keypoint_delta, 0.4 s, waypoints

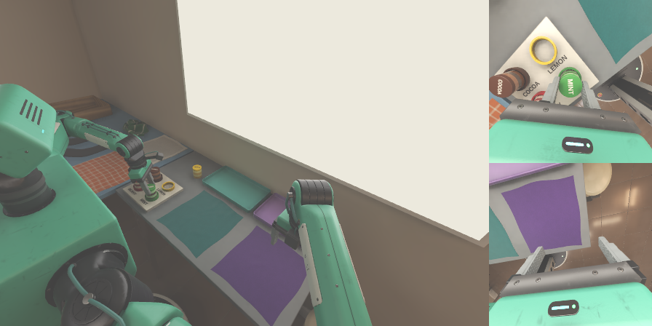R 159 529 344, 0 100 0, 76 0 -65, 110. L -371 653 714, 17 99 0, -1 0 -100, 43. Base. Camera 725, 3 57 82, 100 -5 0

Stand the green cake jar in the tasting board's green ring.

R500500500 L500502500500500506499500495 B500500500
